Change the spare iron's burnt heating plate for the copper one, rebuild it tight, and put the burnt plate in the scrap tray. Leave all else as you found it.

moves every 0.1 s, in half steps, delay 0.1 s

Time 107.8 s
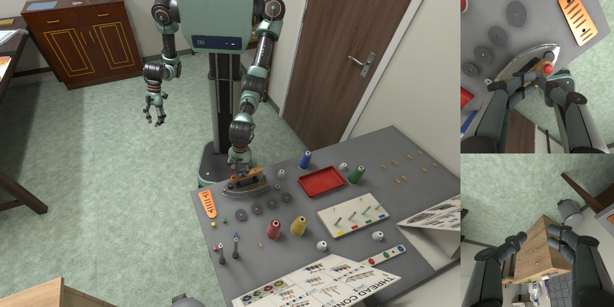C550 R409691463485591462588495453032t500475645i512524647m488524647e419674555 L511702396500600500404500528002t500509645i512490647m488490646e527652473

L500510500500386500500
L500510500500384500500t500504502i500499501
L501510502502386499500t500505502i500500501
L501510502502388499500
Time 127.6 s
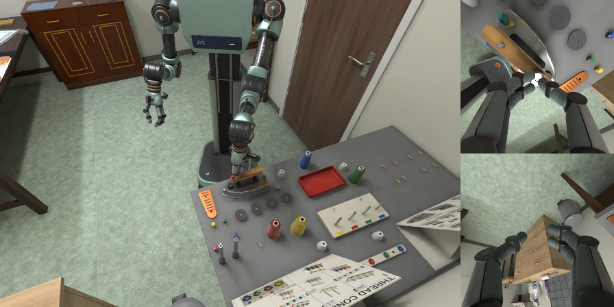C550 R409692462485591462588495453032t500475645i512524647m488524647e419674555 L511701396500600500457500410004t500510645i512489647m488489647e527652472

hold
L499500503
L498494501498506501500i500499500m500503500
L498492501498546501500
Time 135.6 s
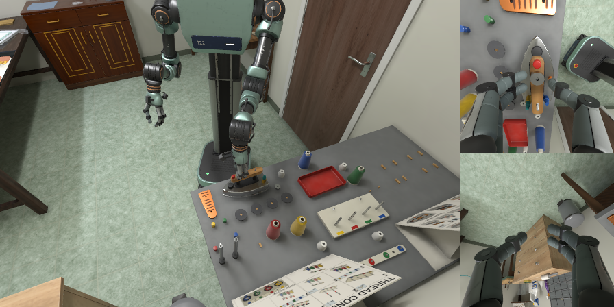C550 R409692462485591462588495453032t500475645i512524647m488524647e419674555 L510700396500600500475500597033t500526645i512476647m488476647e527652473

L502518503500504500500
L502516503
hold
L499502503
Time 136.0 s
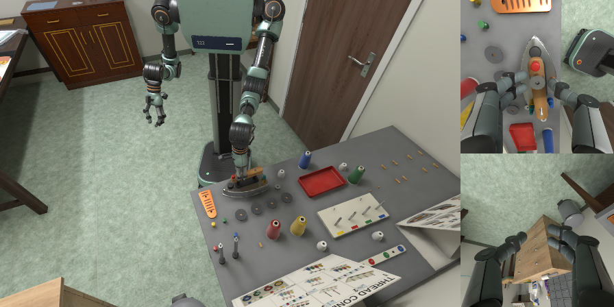C550 R409692462485591462588495453032t500475645i512524647m488524647e419674555 L511704396500600500479500598033t500526645i512476647m488476647e527653473

hold
hold
Lt500496500i500505500m500505500
Lt500489500i500511500m500511500
Lt500494499i500505499m500505499
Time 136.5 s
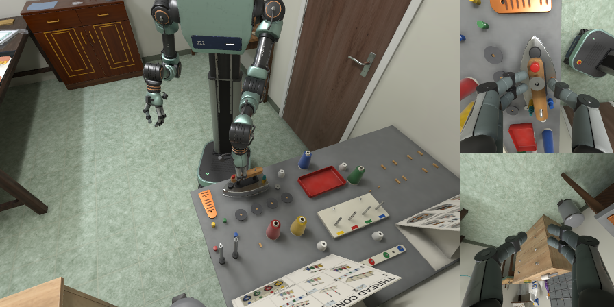C550 R409692462485591462588495453032t500475645i512524647m488524647e419674555 L510704396500600500479500598029t500524645i512478647m488478647e527653473

Lt500498500i500503500m500503500
Lt500497499i500503499m500503499
Lt500488496i500510497m500511497
Lt500480492i500516494m500517494
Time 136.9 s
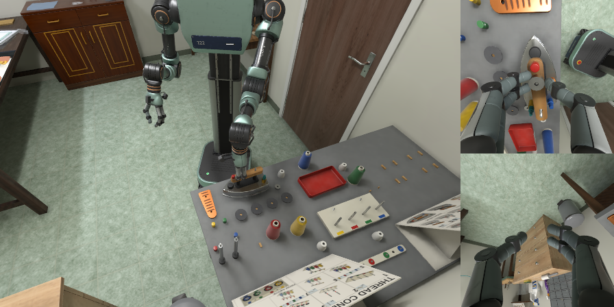C550 R409692462485591462588495453032t500475645i512524647m488524647e419674555 L510704396500600500479500598019t500519645i512483646m488482647e527653474

Lt500477489i500517493m500519492
hold
hold
Lm500519492
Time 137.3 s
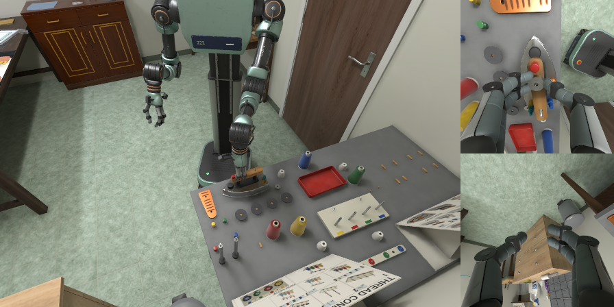C550 R409692462485591462588495453032t500475645i512524647m488524647e419674555 L510704396500600500479500598015t500517645i512485646m488484647e527653474

hold
L503498501500494500500
L503498501500462500500
L503498501500426500500
L503498501500410500500
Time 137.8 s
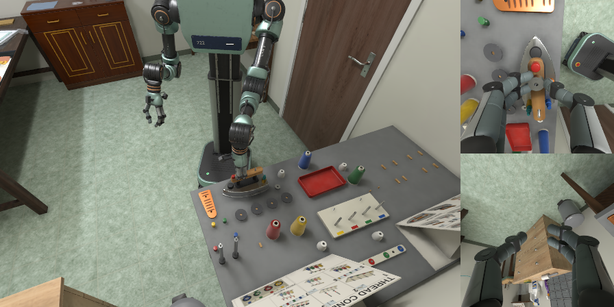C550 R409692462485591462588495453032t500475645i512524647m488524647e419674555 L510704396500600500467500595015t500517644i512485646m488484647e527653473

L501496502500410500500
L501494502500420500500
L501492502500432500500
L502492503500460500500
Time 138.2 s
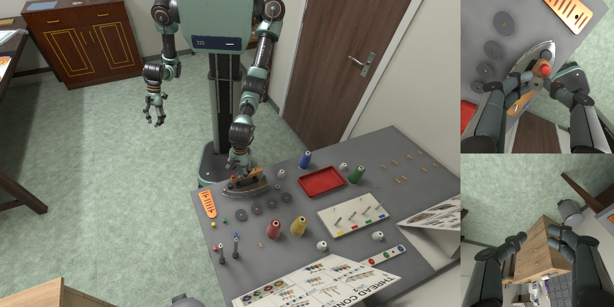C550 R409692462485591462588495453032t500475645i512524647m488524647e419674555 L510704396499600500417500556015t500517644i512485646m488484647e527653473

L502496503
hold
hold
hold
hold
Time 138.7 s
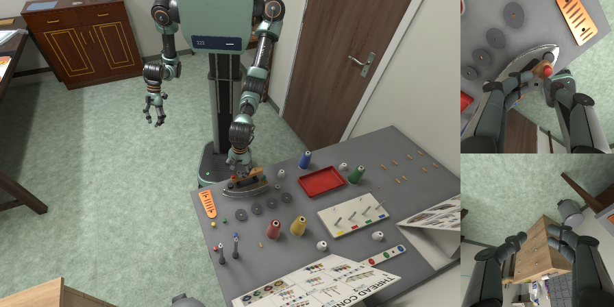C550 R409692462485591462588495453032t500475645i512524647m488524647e419674555 L510703396499600500408500540015t500517644i512485646m488484647e527653473

L501480502
L504464503
L518462504500502500500
L539470508500506500500
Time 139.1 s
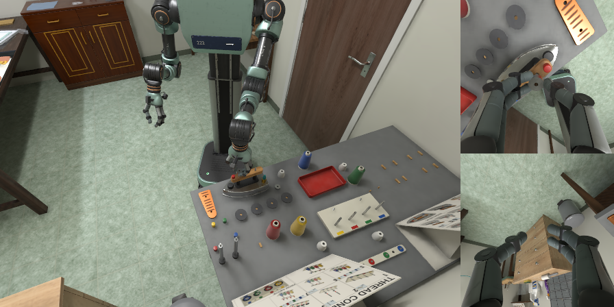C550 R409692462485591462588495453032t500475645i512524647m488524647e419674555 L512698396500600500409500541015t500517644i512485646m488484647e528653473

L567484509500512500500
L591498511500516500500
L605506513500518500500
L608510513500520500500
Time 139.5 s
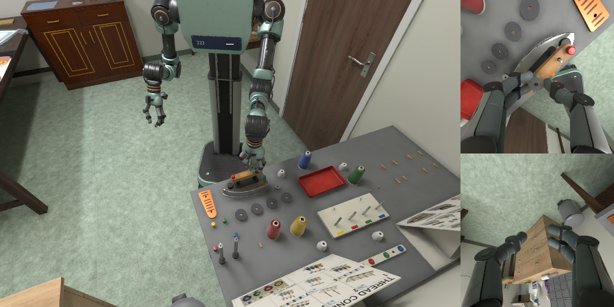C550 R409692462485591462588495453032t500475645i512524647m488524647e419674555 L526696397500600500413500549015t500517644i512485646m488484647e535656474

L608518513500520500500
L599530514500518500500
L592548513502516499500
L585564513500514500500
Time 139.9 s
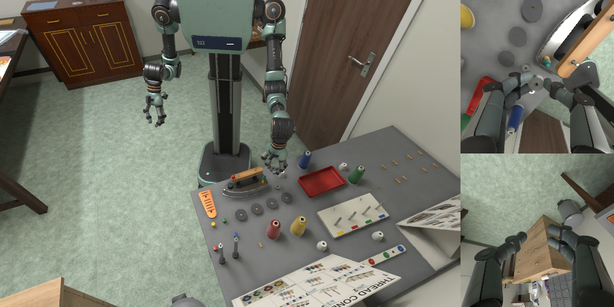C550 R409692462485591462588495453032t500475645i512524647m488524647e419674555 L549702400500600500421500561015t500517644i512485646m488484647e552659477

L582570512500514500500
L579570511500514500500
L572570510500512500500
L559566508497510499500
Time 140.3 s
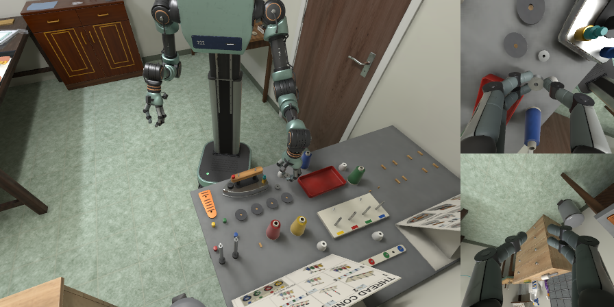C550 R410692462485591462588495453032t500475645i512524647m488524647e419674555 L569720402499600501428499570015t500517644i512485646m488484647e566659481

L535552506497508499500
L514538504
L504518503
hold
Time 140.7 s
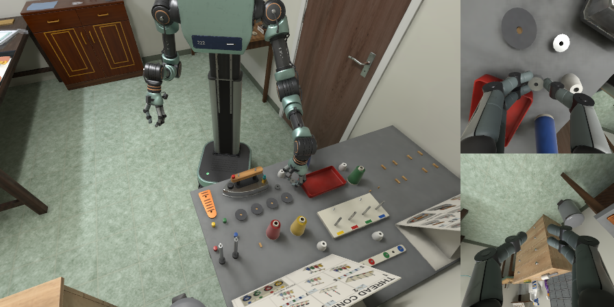C550 R410692462485591462588495453032t500475645i512524647m488524647e419674555 L574729402499600500431499572015t500517644i512485646m488484647e568659481

L499498503
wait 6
L498496501t500479491i500516493
hold
hold
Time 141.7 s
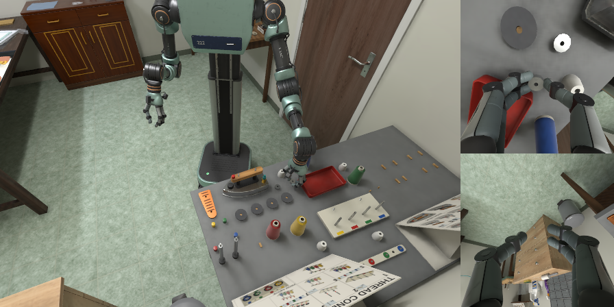C550 R410692462485591462588495453032t500475645i512524647m488524647e419674555 L573729402500600500431500572015t500517644i512485646m488484647e567659481

hold
L497508502
L497516502
L497518502
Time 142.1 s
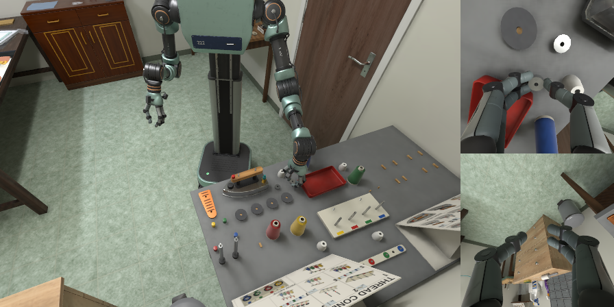C550 R409692462485591462588495453032t500475645i512524647m488524647e419674555 L573731402500600500431500572015t500517645i512486646m488484647e567659481

L497514502
L497510502
L497508504
L499502503
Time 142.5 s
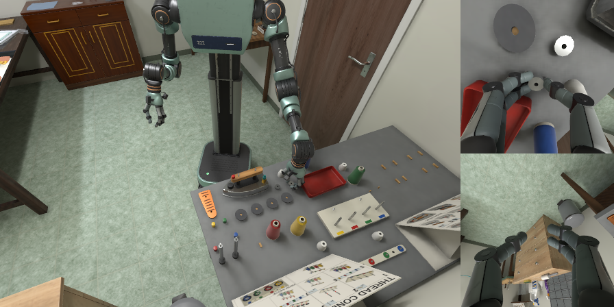C550 R409692462485591462588495453032t500475645i512524647m488524647e419674555 L573734402500600500431500572015t500517645i512486646m488484647e566658480

hold
hold
hold
hold
Lt500489496i500508497m500510496
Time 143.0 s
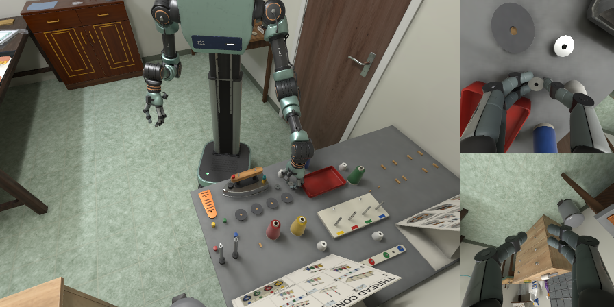C550 R409692462485591462588495453032t500475645i512524647m488524647e419674555 L572734402500600500431500572015t500517645i512486646m488484646e566658480

Lt500499500i500501500m500501500
L501496502t500501500i500499500m500498500
L501492502t500502500i500497500m500497500
L499480503t500503500i500496500m500496500
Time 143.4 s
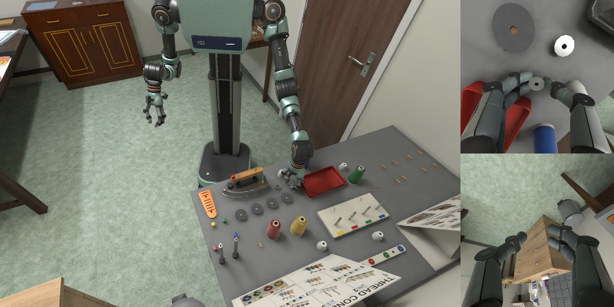C550 R409692462485591462588495453032t500475645i512524647m488524647e419674555 L573734402500600500431500572019t500519645i512484646m488482647e566658480

L497464502t500506500i500492500m500493500
L494444501t500506500
L485426502500502500500t500504500
L462422501500508500500
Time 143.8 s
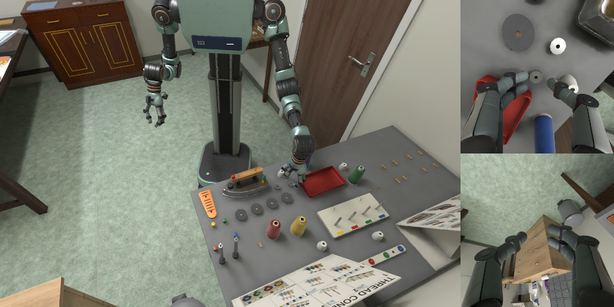C550 R410692462485591462588495453032t500475645i512524647m488524647e419674555 L572725402500600500431500572031t500525645i512477646m488476647e567659481

L439420497500514500500
L427418497500516500500i500499500
L425420496502516499500
L417432495502518499500
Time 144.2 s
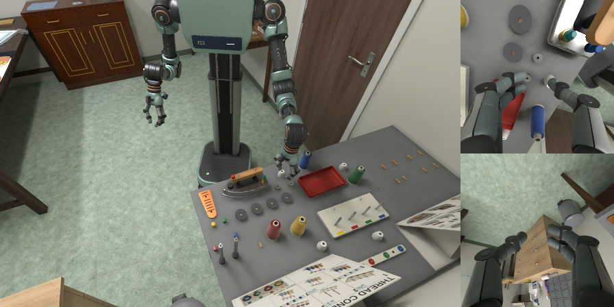C550 R409692462485591463588495453032t500475645i512524647m488524647e419674555 L559708402500600499438501579034t500526645i512476646m488475647e563660481

L409444496500518500500
L402468497500520500500
L400486496500522500500
L400496496503522501500
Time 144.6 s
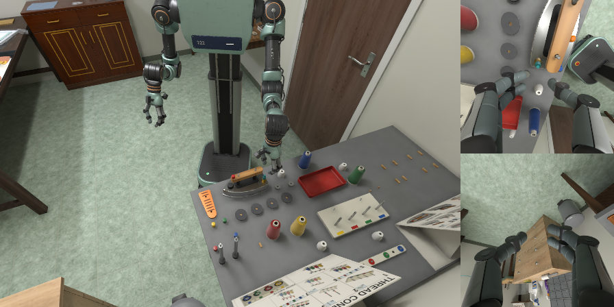C550 R409692462485591462588495453032t500475645i512524647m488524647e419674555 L539698400500600499450501587034t500526645i512475646m488475647e549660478

L409498496500520500500
L430498498500514500500
L456498499500508500500
L479498500
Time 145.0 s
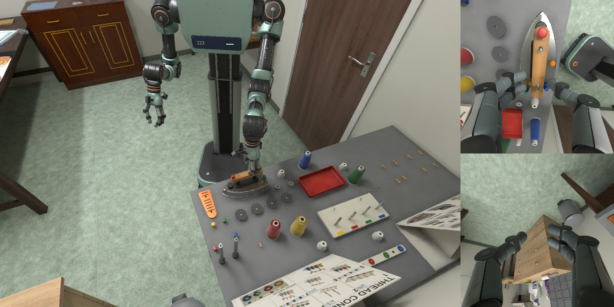C550 R409692462485591462588495453032t500475645i512524647m488524647e419674555 L521698399501600500462500592034t500526645i512475646m488475647e534657476

L495500503498502501500
hold
hold
hold
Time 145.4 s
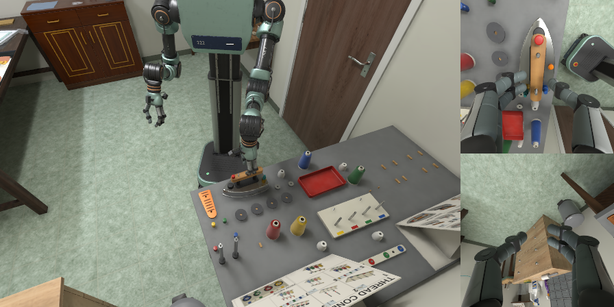C550 R409692462485591462588495453032t500475645i512524647m488524647e419674555 L519698399500600500463500593034t500526645i512475646m488475647e532657476

L501498502
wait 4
L503498501
hold
hold
L502498503
hold
L501500502t500504500i500496500m500496500
L501512502t500505500i500495500m500495500
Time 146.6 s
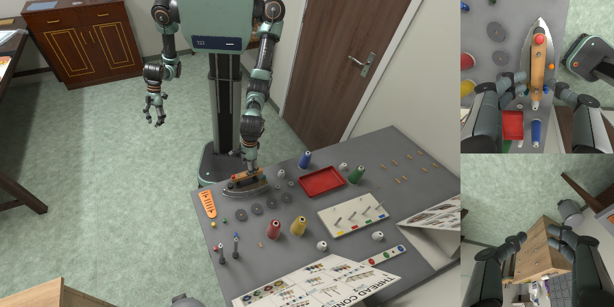C550 R409692462485591462588495453032t500475645i512524647m488524647e419674555 L520698399500600500463500593034t500526645i512475646m488475647e532657476

L502524503
L503540505503500501500
L502548503
L501542502
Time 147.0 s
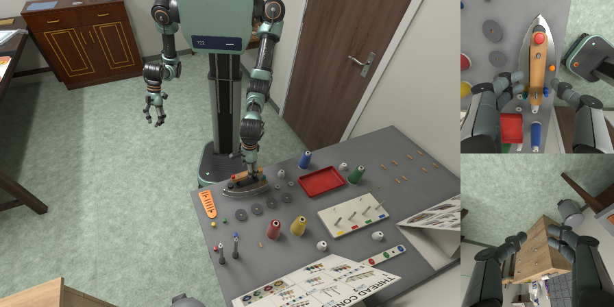C550 R409692462485591462588495453032t500475645i512524647m488524647e419674555 L520704399500600500463500593043t500530645i512471646m488470647e533657477

L499528503
L499514503
hold
hold
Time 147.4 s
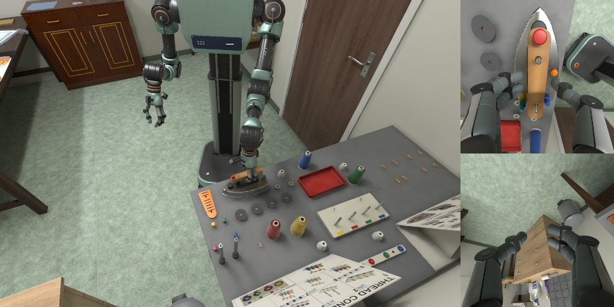C550 R409692462485591462588495453032t500475645i512524647m488524647e419674555 L520711399500600501463499593044t500531645i512470646m488470647e533658478

hold
Lt500492500i500508500m500509500
Lt500488500i500511500m500513500
Lt500488500i500511500m500513500
Lt500489500i500512500
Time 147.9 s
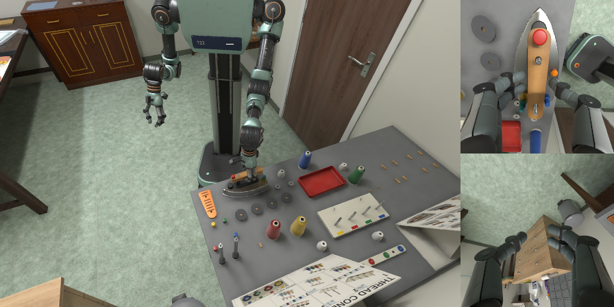C550 R409692462485591462588495453032t500475645i512524647m488524647e419674555 L520711400500600501463499593032t500525646i512475646m488476647e533658478

Lt500499500i500501500m500502499
Lt500488495i500508497m500511496
Lt500476488i500517492m500520491
Lt500468482i500524489m500526488
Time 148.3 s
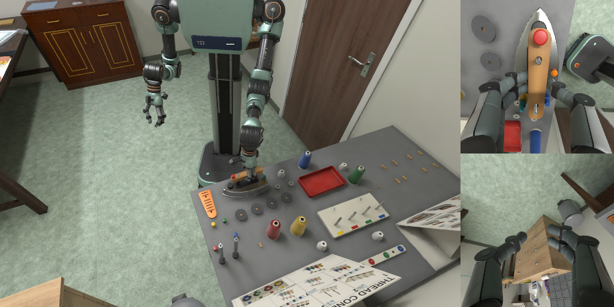C550 R409692462485591462588495453032t500475645i512524647m488524647e419674555 L520711400500600501463499593023t500520646i512480647m488480647e533658478

Lt500470484i500523490
Lt500470484i500524490m500526489
hold
hold
L501488502
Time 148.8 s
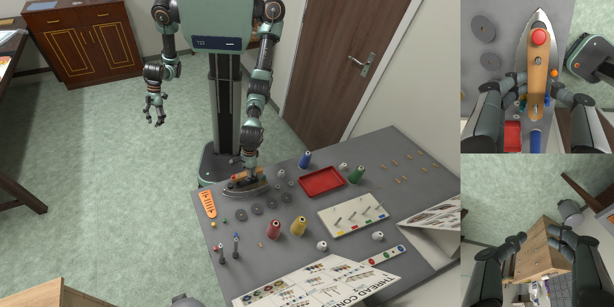C550 R409692462485591462588495453032t500475645i512524647m488524647e419674555 L520711400500600501463499593021t500519645i512480646m488480647e533658478

L501472502
L501452502
L502432503
L515436510498500501500
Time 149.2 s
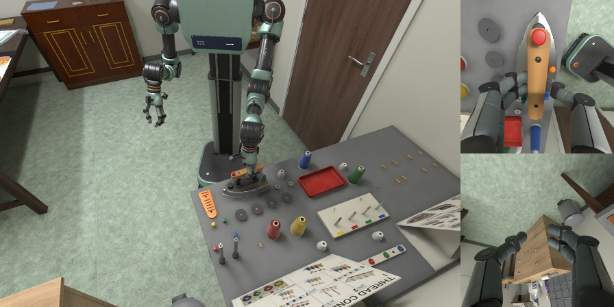C550 R409692462485591462588495453032t500475645i512524647m488524647e419674555 L520704400500600501463499593021t500519645i512480646m488480647e533658477

L536460524496498500500
L562488541496498500500
L583498555491498500500
L593504561489498501500
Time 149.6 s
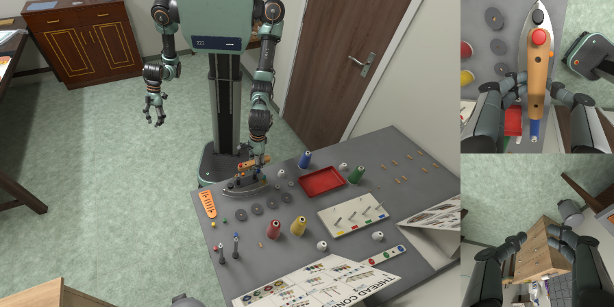C550 R409692462485591463588495453032t500475645i512524647m488524647e419674555 L529696406500600497462503593021t500519645i512480646m488480647e538661481

L594506562492498502500
L594510562498498501500
L595516560504496500500
L590524555511496499500
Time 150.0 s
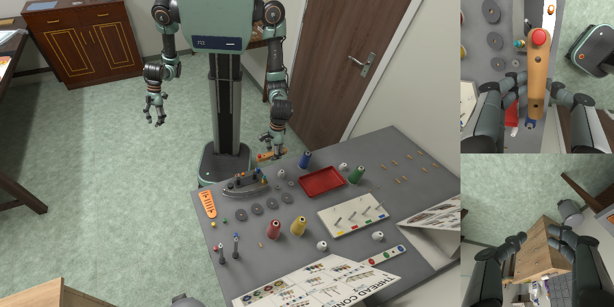C550 R409692462485591462588495453032t500475645i512524647m488524647e419674555 L552699420499600493460506592021t500519645i512480646m488480647e564669498

L588532556513498499500
L572546547511498499500
L551566534
L527582519
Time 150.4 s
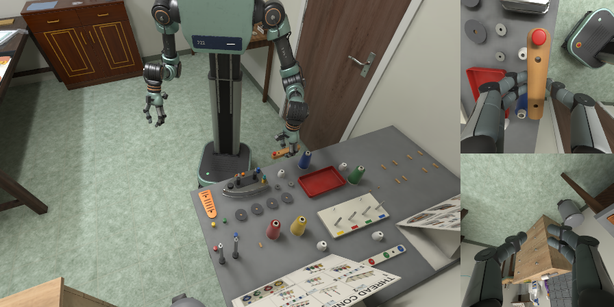C550 R410691462485591462588495453032t500475645i512524647m488524647e419674555 L567708429500600500459500591021t500519645i512480646m488480647e579666505

L509590509
L499580503500500500500
L497560502
L498534501
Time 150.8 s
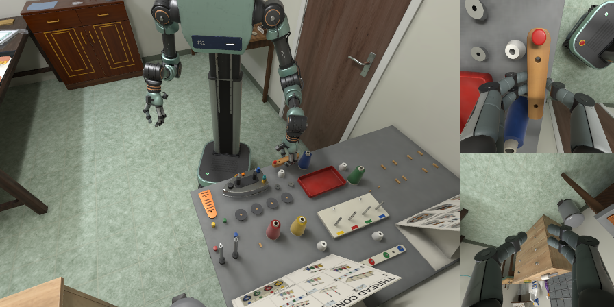C550 R409692462485591463588495453032t500475645i512524647m488524647e419674555 L570727431500600501459499591021t500519645i512480646m488480647e577668510

L499512503
hold
L501498502
hold
hold
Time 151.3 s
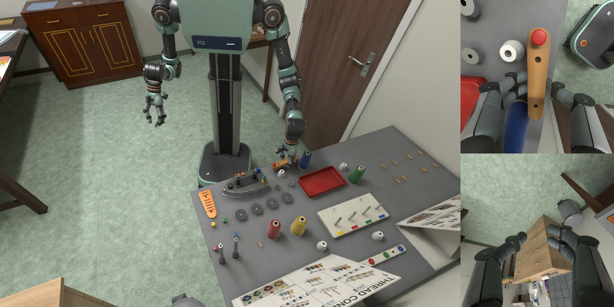C550 R410691462485591462588495453032t500475645i512524647m488524647e419674555 L570729431500600500459500591021t500519645i512480646m488480647e576669510

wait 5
L498496501
hold
hold
L499498503
L499500503
L499510503
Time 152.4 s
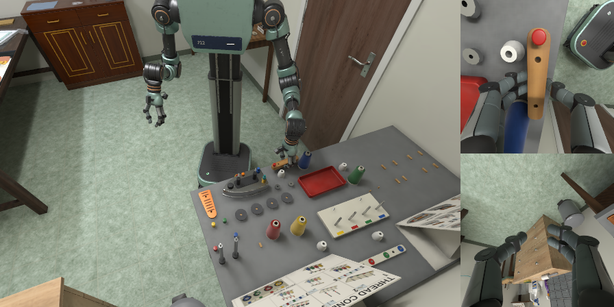C550 R409692462485591462588495453032t500475645i512524647m488524647e419674555 L569729431500600500459500591021t500519645i512480646m488480647e576669510

L499518503
L499518503
L499516503
L498512501
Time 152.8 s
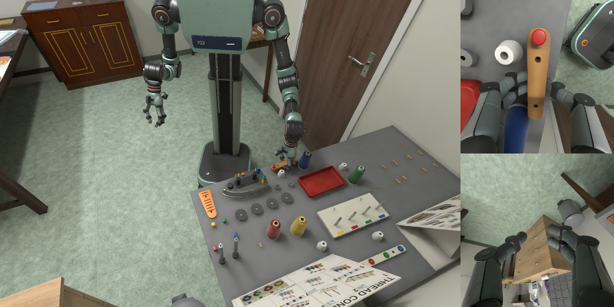C550 R409692462485591462588495453032t500475645i512524647m488524647e419674555 L569733431500600500459500591021t500519645i512480646m488480647e575669510

L498508501
hold
hold
Lt500477490i500519493m500520493
Lt500492497i500507498m500507498
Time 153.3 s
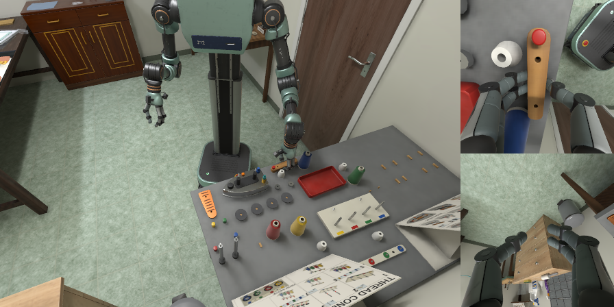C550 R409692462485591462588495453032t500475645i512524647m488524647e419674555 L569734431500600500459500591021t500519645i512480646m488480647e574669510

L499498503t500501500i500499500m500499500
L499494503t500502500i500498500m500498500
L501484502t500502500i500497500m500496500
L501468502t500503500i500496500m500496500
